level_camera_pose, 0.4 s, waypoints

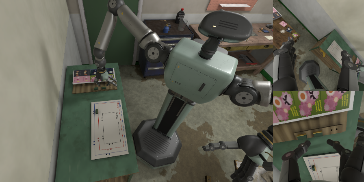R -175 925 774, 1 100 0, 99 -1 10, 46, tips 0 -32 145, 23 102 129, 0 31 147, -23 103 129. L 352 536 121, -62 73 -28, -70 -36 62, 126, tips 0 76 145, 23 -74 147, 0 -74 147, -23 -74 147. Base. Camera 1848, 8 78 62, 100 -10 0
R456731444501600500599499510046t500500500i500500500m500500500r500500500 L588634280438573472430464562126t500500500i500500500m500500500r500500500 B500500500

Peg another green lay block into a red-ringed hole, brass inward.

R457732447501600500598499520045t500501500r500499501
